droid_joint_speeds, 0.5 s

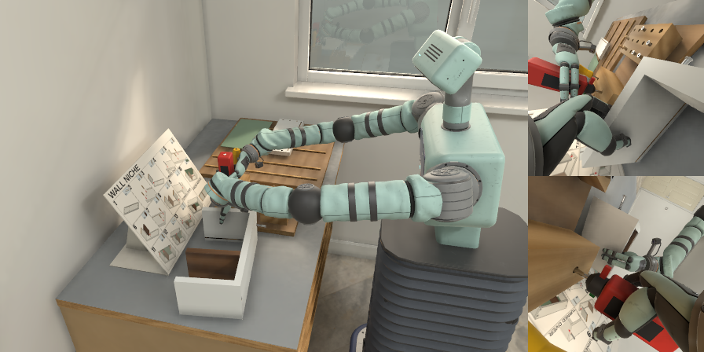R joints 65 31 -45 60 123 -35 -127, 711 -44 160, 89 30 -34, -32 95 0, 64, tips 12 1 104, 20 77 106, 5 77 105. L joints 86 29 -83 43 139 -55 -57, 665 66 86, 22 3 -98, -14 99 0, 11, tips 12 -22 104, 21 -46 105, 6 -46 105. Torso joints 242. Base. Camera 254 1094 912, 22 -82 -52, -97 -25 -2

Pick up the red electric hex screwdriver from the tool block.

[0.00, 0.01, 0.01, 0.00, 0.00, -0.01, 0.00, 0.21, 0.000, 0.000, 0.000, 0.000, 0.000, 0.000, 0.000, 0.000, 0.000, 0.00, 0.00, 0.00, 0.00, 0.00, 0.00, 0.00, 1.00, 0.000, 0.000, 0.000, 0.000, 0.000, 0.000, 0.000, 0.000, 0.000, 0.000, 0.000, 0.000, 0.000]
